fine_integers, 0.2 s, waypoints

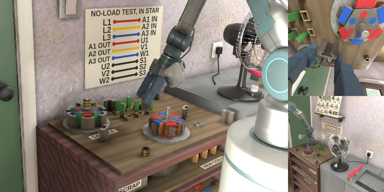R 548 -97 132, 22 38 -90, -88 47 -2, 47. Camera -204 929 604, 56 -75 -34, -79 -61 6
54833,-9739,13217,-14079,23340,3048,4705

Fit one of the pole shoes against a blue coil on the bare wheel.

47960,-6546,11743,-17428,21352,3896,3717
